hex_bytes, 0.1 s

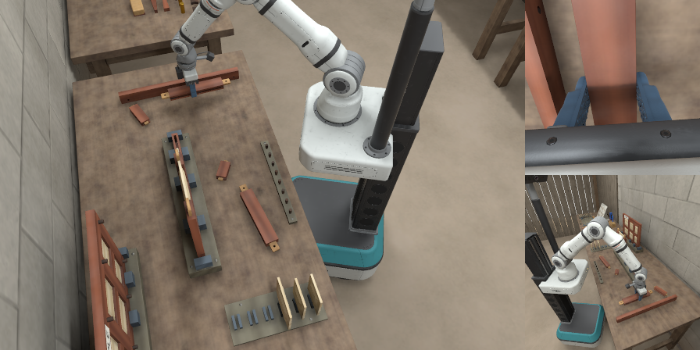R -276 1266 1272, 0 100 0, 31 0 -95, 44. Base. Camera 1334, 0 82 57, 100 0 0

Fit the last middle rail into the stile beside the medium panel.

7E984A7D18347B9800AFD800800800
